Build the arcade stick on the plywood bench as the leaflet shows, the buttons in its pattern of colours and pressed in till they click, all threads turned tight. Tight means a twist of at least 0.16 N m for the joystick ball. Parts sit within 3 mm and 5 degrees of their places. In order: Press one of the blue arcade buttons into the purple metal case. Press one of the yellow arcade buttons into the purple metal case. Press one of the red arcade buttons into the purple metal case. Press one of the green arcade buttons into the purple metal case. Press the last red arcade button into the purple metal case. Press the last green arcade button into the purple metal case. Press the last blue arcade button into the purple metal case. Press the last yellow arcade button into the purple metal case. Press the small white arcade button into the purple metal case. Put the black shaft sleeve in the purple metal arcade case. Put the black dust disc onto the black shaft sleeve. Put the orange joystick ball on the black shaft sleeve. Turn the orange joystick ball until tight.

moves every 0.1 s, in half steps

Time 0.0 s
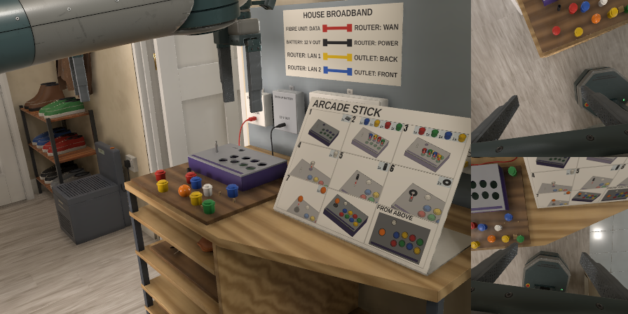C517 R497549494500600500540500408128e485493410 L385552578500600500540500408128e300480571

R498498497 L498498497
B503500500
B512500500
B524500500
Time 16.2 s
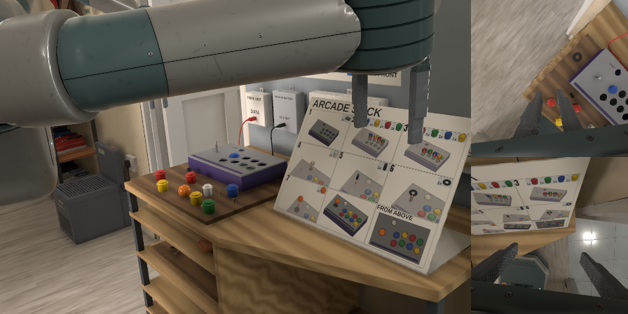C517 R560558450500600500540500408128e531504371 L432569607502600502600499499029e359462584

L432508493493492500500e435528499
L434514490493494500500e434536501
L438520485493496500500e435544503
L442524480493498500500e442546503
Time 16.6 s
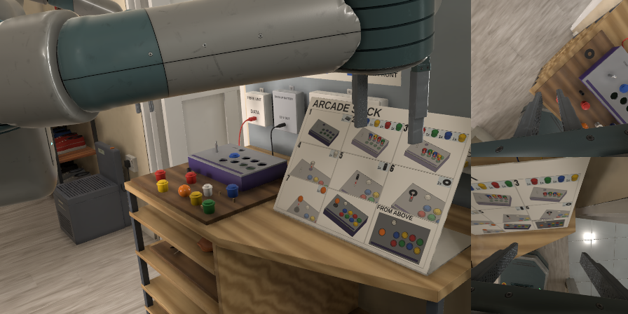C517 R560558450500600500540500408128e531504371 L421572606503600498600497503029e347467583

L448528474493500500500e446550503
L455530470491502501500e449554504
L461534465491504501500e453562506
L468536461491506501500e461566509
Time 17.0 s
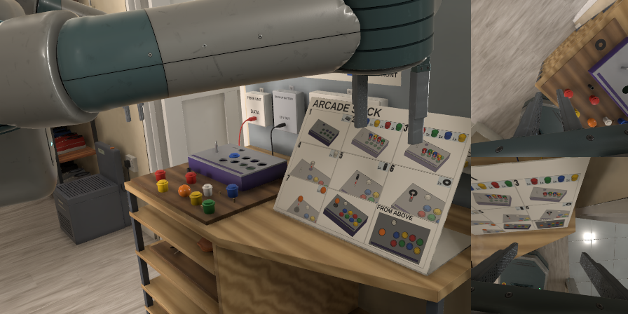C517 R560558450500600500540500408128e531504371 L414577601503600493600497502029e337476583

L474538459493508500500e466566508
L483538454492510498500e473566509
L491538452492512498500e476574511
L496536449492514498500e484574512
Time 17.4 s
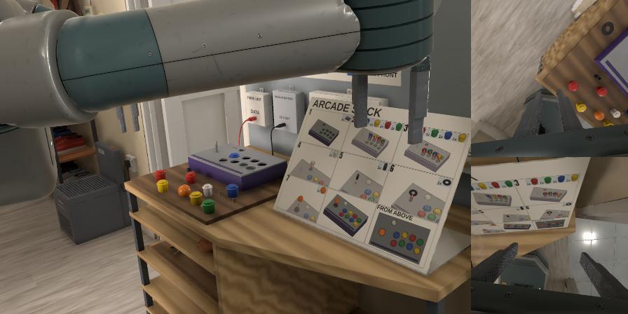C517 R560558450500600500540500408128e531504371 L411584594504599488600496496029e331485584

L503534450492516498500e492576514
L508532447493516500500e499570514
L516530447495518499500e509568516
L518528448495520499500e509568516
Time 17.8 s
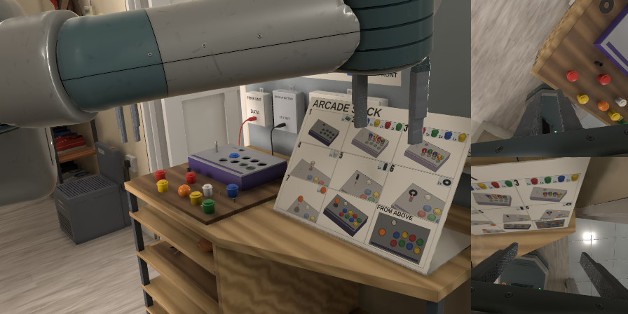C517 R560558450500600500540500408128e531504371 L413590586503599484599494486029e330496586

L523524448496520498500e513562515
L526520448498522497500e521558516
L527518450498522497500e523552517
L529514453499522498500e531548517
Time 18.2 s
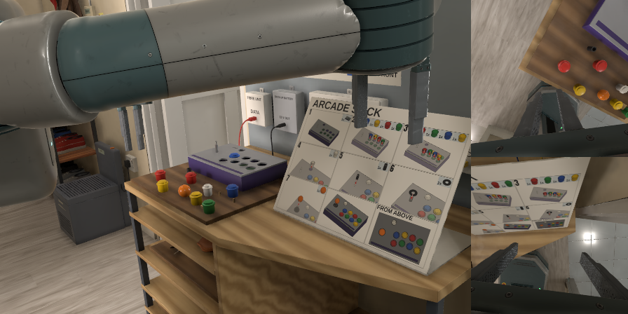C517 R560558450500600500540500408128e531504371 L417594578503598482596492474029e332506588

L531510454501522497500e536542518
L531506457501524497500e538536517
L530504460502524496500
L531500461503524498500
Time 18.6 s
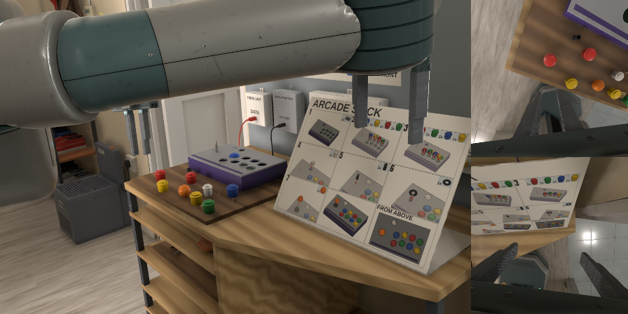C517 R560558450500600500540500408128e531504371 L423595571502598482592491461029e337512591

L528498465505522497500
Re499502505 L528496468506522499500e543522514
Re499502505 L526496473506522499500e543514514
Re499502505 L526494473506522499500e545510513
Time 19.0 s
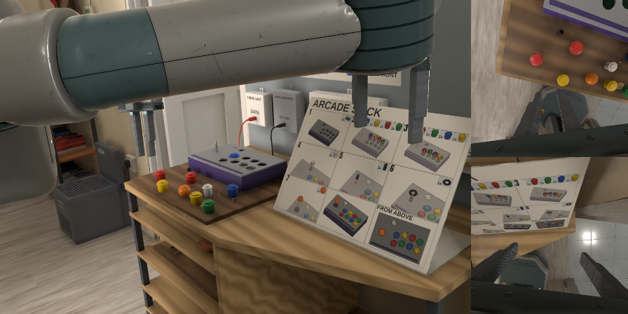C517 R560558450500600500540500408128e531504371 L428595566500599485586492449029e344515593

L525492476508520498500e543508514
L523490480508518498500e541506511
L521488484509518499500e539502512
L517488486509516499500e538498510
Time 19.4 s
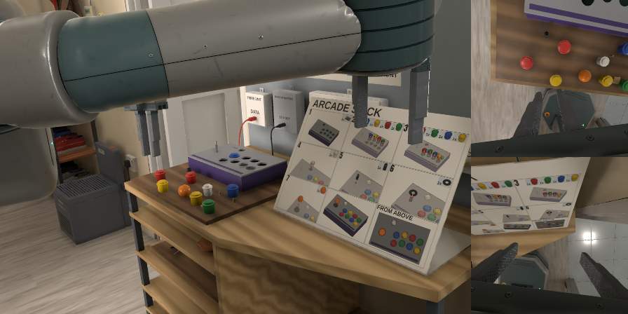C517 R560558450500600499540500408128e531504371 L432594563500599490580494440029e350516594

L515488487509516499500e536496510
L515488489509514499500e533494509
L513488490508514498500e531494505
L513488490506512499500e526496506
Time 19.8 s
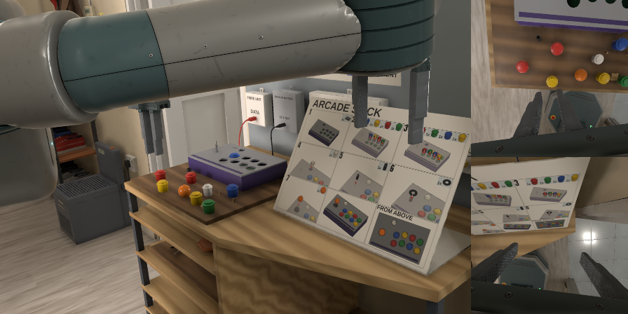C517 R560558450500600499540500408128e531504371 L434592562500600495574497433029e355515596

L509490492506510499500e526494506
L509490495506508499500e525492504
L507490496506508499500
L507490496504508500500
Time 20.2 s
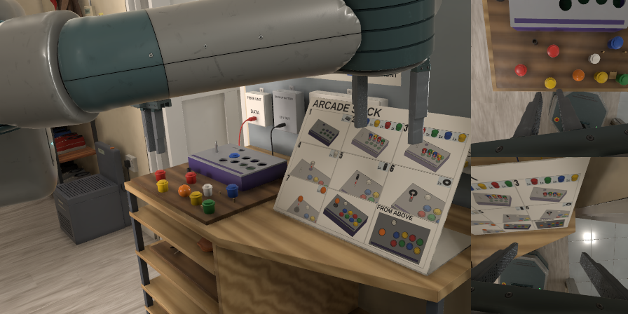C517 R560558450500600500540500408128e531504371 L436591561500600498571498429029e358514596

L504492495504506500500
hold
L502496496503502501500
L501496497
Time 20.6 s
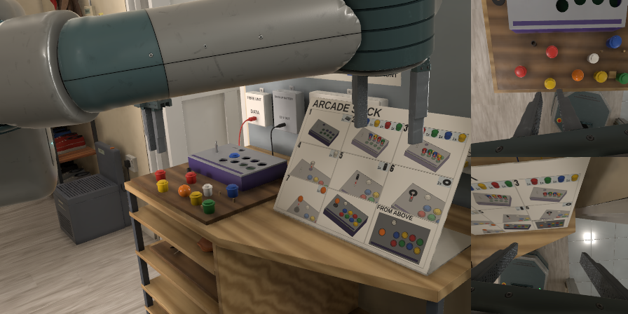C517 R560558450500600500540500408128e531504371 L436590561500600500569500428029e359514597

hold
hold
hold
L501524497
L501552497
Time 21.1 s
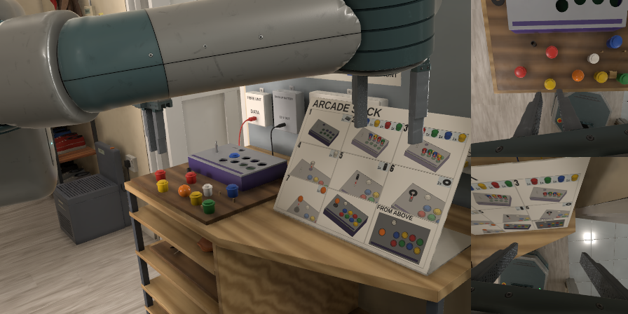C517 R560558450500600500540500408128e531504371 L437592561500600500569500428029e360514597

L500576496
L498582497501500497500
L498570497501500497500
L499552498
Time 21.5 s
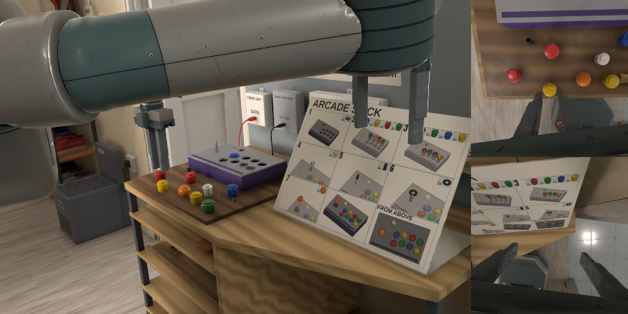C517 R560558450500600500540500408128e531504371 L437605561500600500569500428029e362518597

L499530498
hold
hold
hold
hold
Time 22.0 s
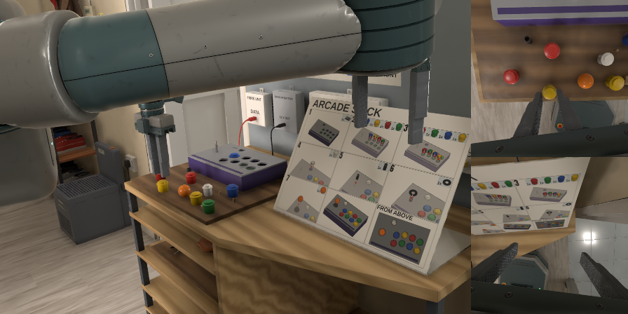C517 R560558450500600500540500408128e531504371 L437608561501600500569500428029e362519597

L498518497e514500501
L498536497
L498538497501500502500
L499524498
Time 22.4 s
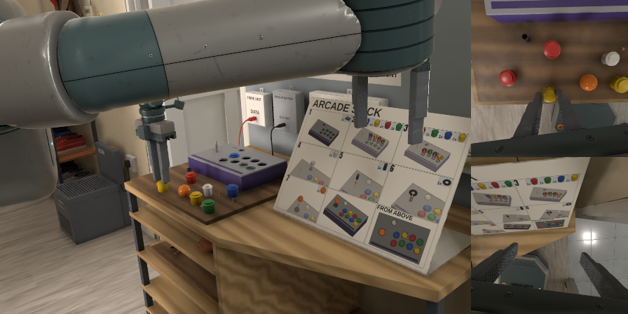C517 R560558450500600500540500408128e531504371 L437613561500600500569500428029e364520597

L499510498
hold
L498500497500500500470
hold
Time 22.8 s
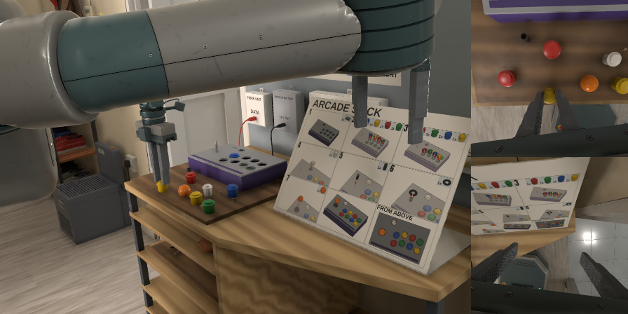C517 R560558450500600500540500408128e531504371 L437614561500600500569500428023e365520597

hold
hold
L499498498
L507478500
L520454507
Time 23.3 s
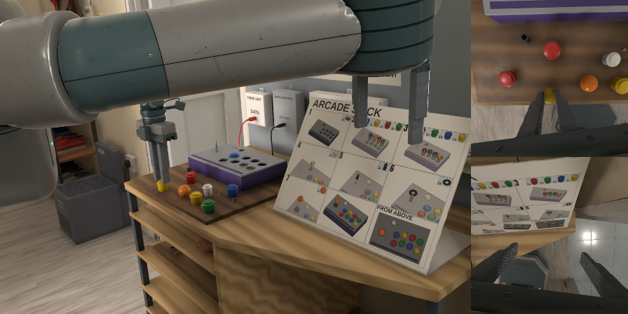C517 R560558450500600500540500408128e531504371 L438612561500600500569500428023e365520597

L551436517
L581430527
L603434535
L615440540e596480502
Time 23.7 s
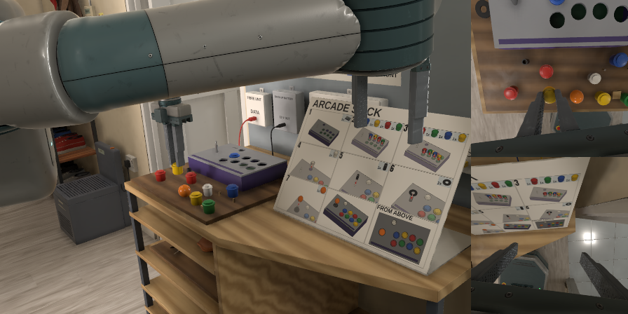C517 R560558450500600500540500408128e531504371 L451602566499600500569500428023e372517598

L621448541
L622452543
L624458544
L624466544
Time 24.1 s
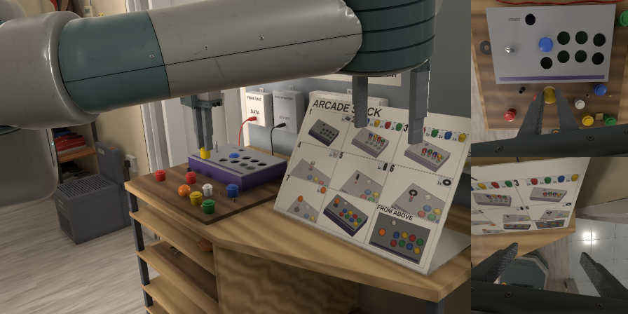C517 R560558450500600500540500408128e531504371 L471594574499600499569500428023e389515597

L625474545e611494480
L624486544e611492475
L611502540
L592520532
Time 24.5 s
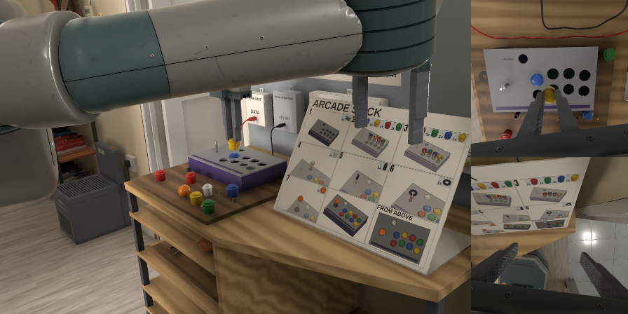C517 R560558450500600499540500408128e531504371 L492593581499600499569500428023e406513594

L560530521
L532534512
L513524506
hold
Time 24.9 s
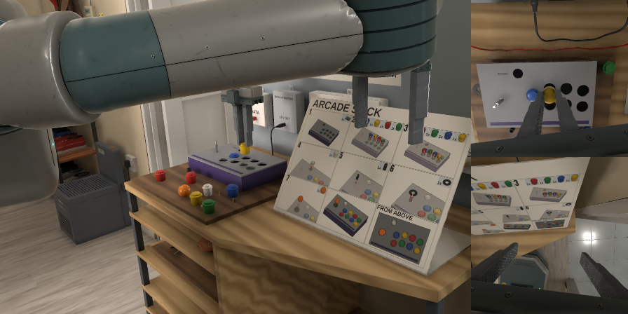C517 R560558450500600500540500408128e531504371 L498598583499600500569500428023e414516591

hold
hold
hold
L498508497
L498518497
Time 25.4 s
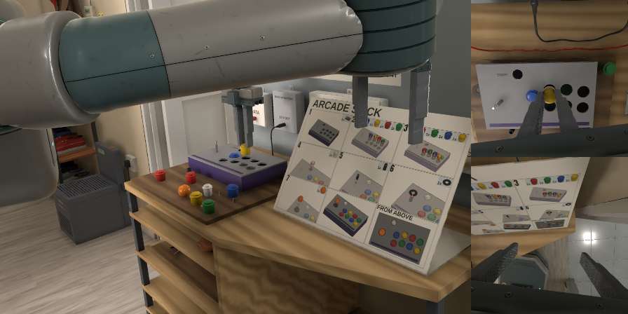C517 R560558450500600500540500408128e531504371 L498598583500600500569500428023e414517591

L499526498
L499528498
L499530498
L499534498
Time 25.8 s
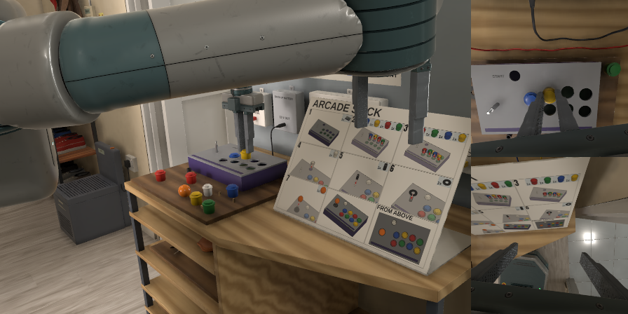C517 R560558450500600500540500408128e531504371 L498603583500600500569500428023e415519591

L499536498501500497500
L499534498
L498524497
L499520498
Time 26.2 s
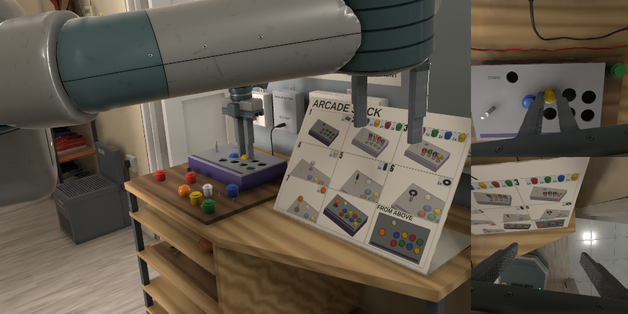C517 R560558450500600500540500408128e531504371 L498607583501600501569500428023e414521591

L499508498
L499494498
L498490497
hold
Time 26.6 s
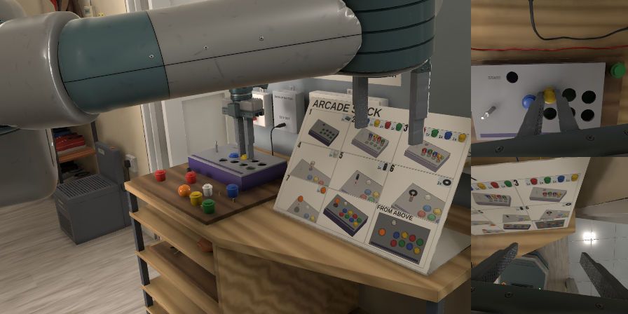C517 R560559450500600499540500408128e531504371 L498607583500600500569500428023e414521591

hold
hold
L499490498500500500500
hold
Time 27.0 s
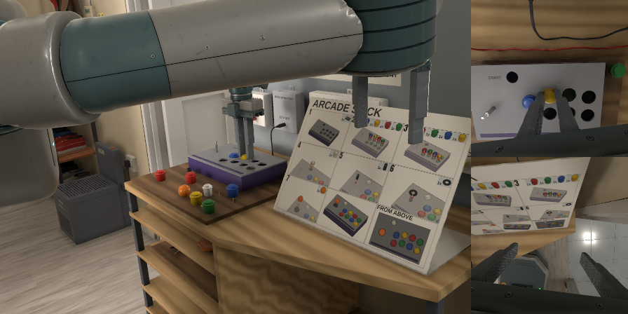C517 R560558450500600499540500408128e531504371 L498607583500600500569500428023e414521591

hold
hold
L501490497500500500510
L499490498500500500507e510492497
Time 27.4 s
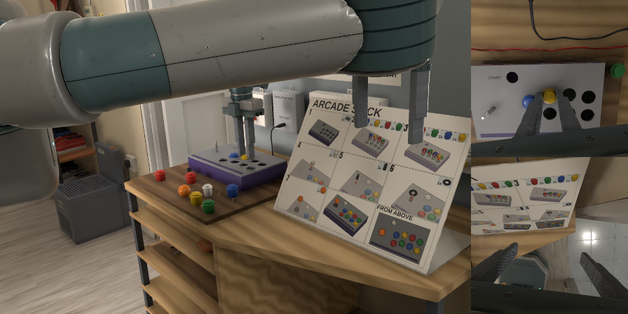C517 R560558450500600500540500408128e531504371 L498606583501600500569500428031e414521591

L498492497
hold
L494492497
L485472497
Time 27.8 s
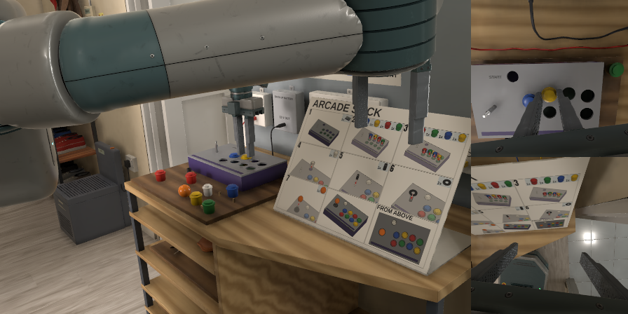C517 R560558450500600500540500408128e531504371 L498605583500600500569500428030e414520591

L458464499
L420470498
L391486499
L374498499
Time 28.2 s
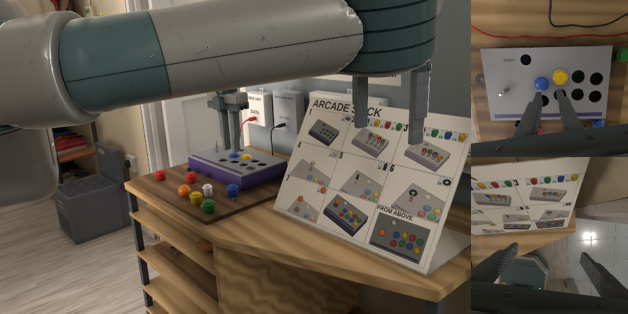C517 R560558450500600500540500408128e531504371 L485601583501600500569500428030e404518594

L370504499e386498522
L369506497e387492517
L369508497
L369510497
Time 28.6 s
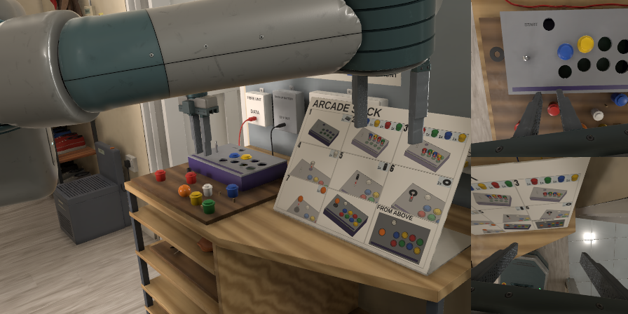C517 R560558450500600500540500408128e531504371 L463602583501600500569500428030e383517598

L369512497
L370514499
L379514498
L392516498
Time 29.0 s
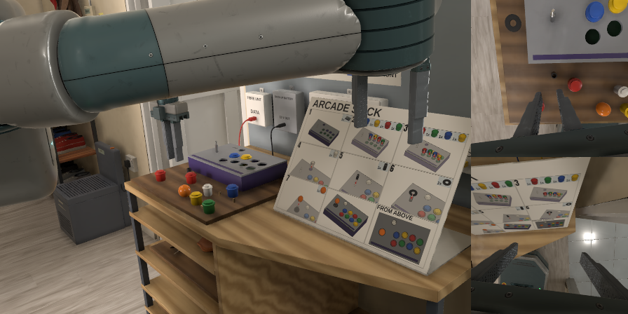C517 R560558450500600500540500408128e531504371 L442605583501600500569499428030e362517597

L413516497
L438516497
L461512497
L480506498
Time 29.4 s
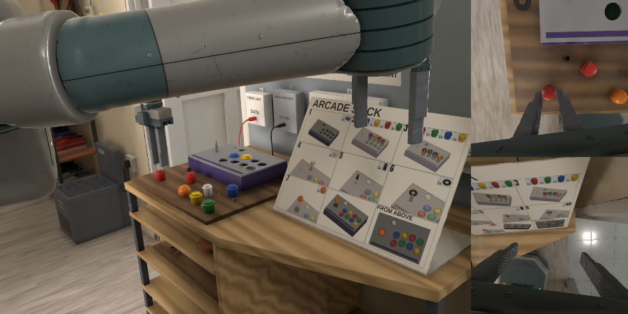C517 R560558450500600500540500408128e531504371 L432608583500600500569500428030e351517595

hold
hold
hold
L498518497
L498536497
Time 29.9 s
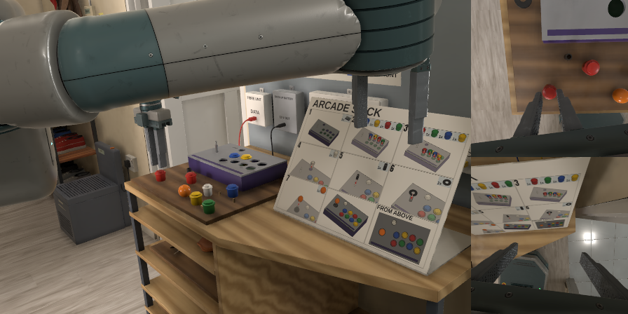C517 R560558450500600500540500408128e531504371 L432610583500600500569500428030e350517595

L498538497
L499524498
L500510500
hold
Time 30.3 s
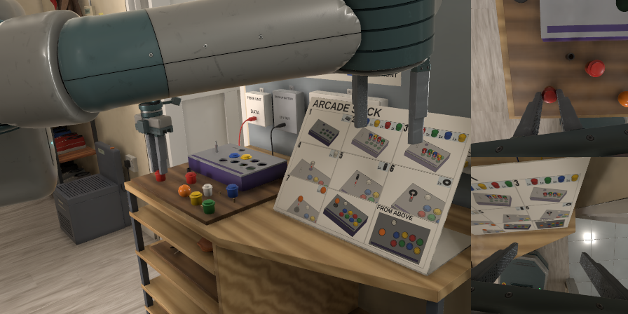C517 R560558450500600500540500408128e531504371 L432614583500600500569500428030e352518595

L499500498502500499470
hold
hold
hold
L501498497
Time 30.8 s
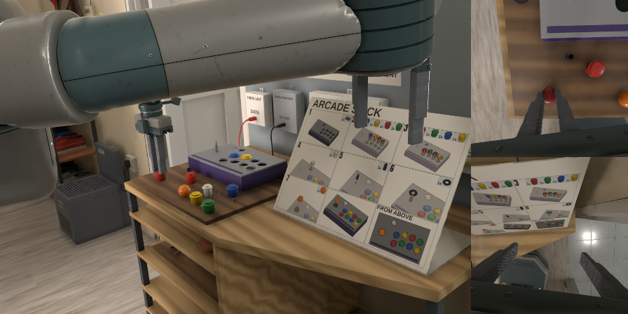C517 R560558450500600500540500408128e531504371 L432614583500600500569500428022e352518595

L507478496
L520456495
L551440492
L583436487e581490516
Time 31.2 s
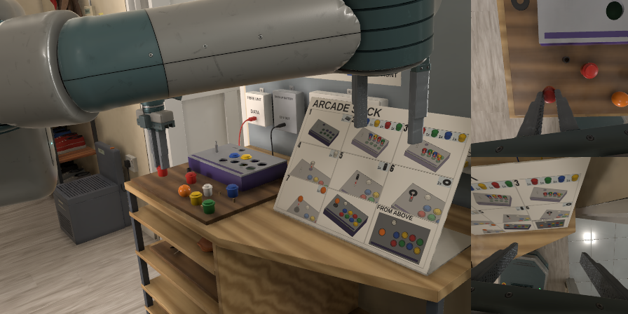C517 R560558450500600499540500408128e531504371 L435609583501600500569500428023e354517595

L607440485
L617446483
L622452483
L622456483
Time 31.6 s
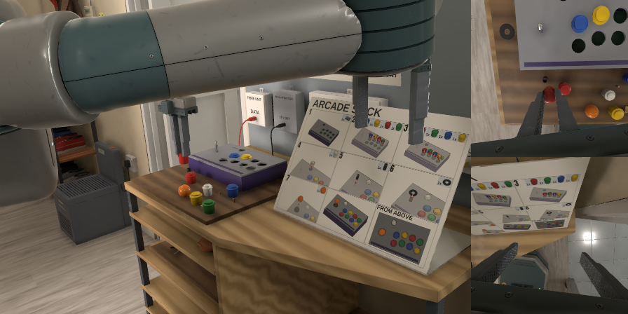C517 R560558450500600499540500408128e531504371 L454600581500600500569500428022e371516598

L623460482
L623464482
L626470483e632488484
L626474483
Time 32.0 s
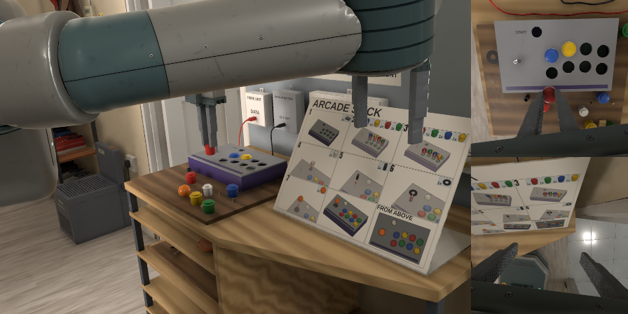C517 R560558450500600499540500408128e531504371 L474594578500600500569500428022e392515597

L629482483
L625492481
L611508484
L591522486
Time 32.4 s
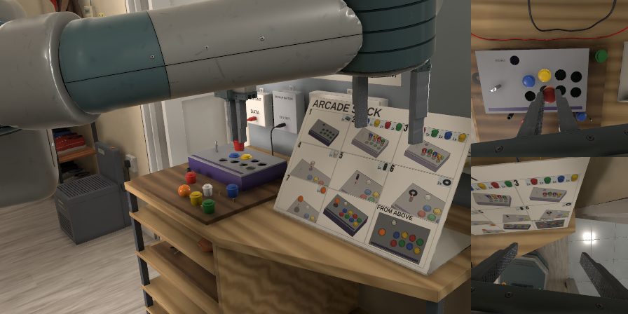C517 R560558450500600500540500408128e531504371 L496593576499600500569500428022e412514592

L561530490
L534530494
L512522497
hold
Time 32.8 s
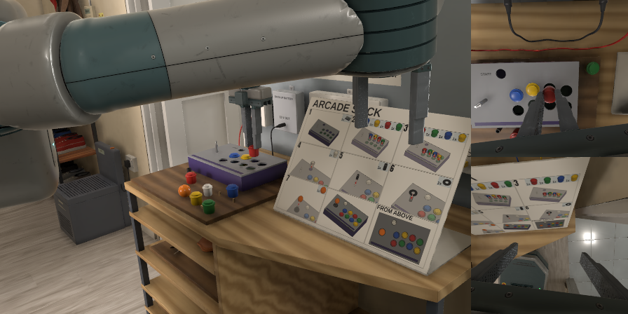C517 R560558450500600500540500408128e531504371 L504598575500600500569500428022e420517589

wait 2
L499498498
hold
L499502498
L499512498
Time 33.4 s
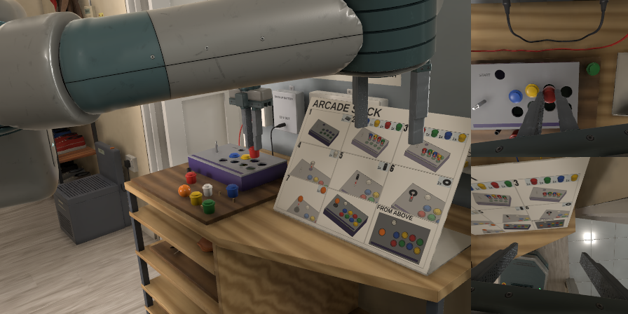C517 R560558450500600500540500408128e531504371 L504598575500600500569500428022e420518589

L499520498
L499526498e510512494
L499530498e510514494
L497534499500500500500e510516494
